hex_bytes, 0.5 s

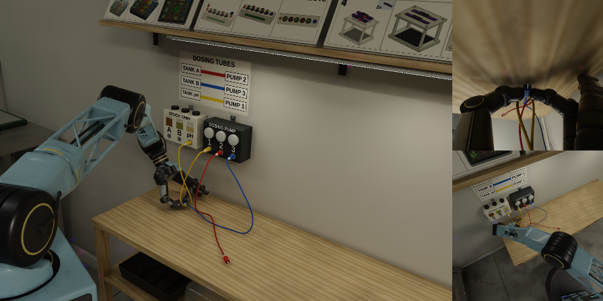R -131 796 1421, 51 80 -32, 69 -16 71, 8, tips 0 -18 158, 30 103 173, 0 13 160, -30 96 176. Base. Camera 1632, 2 37 93, 100 -5 0

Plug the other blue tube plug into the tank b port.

A586315486D1851672FFF8007DB8198008347D880082381480085D7D0800800800
